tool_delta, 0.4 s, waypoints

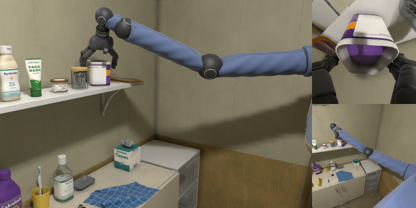R -278 104 1322, -22 82 53, -92 0 -39, 124, tips 0 -74 177, 15 73 178, -15 72 178. Camera 717, 0 22 98, 100 -2 0

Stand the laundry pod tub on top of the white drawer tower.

R500500499501500501496t500504500i500495500m500496500
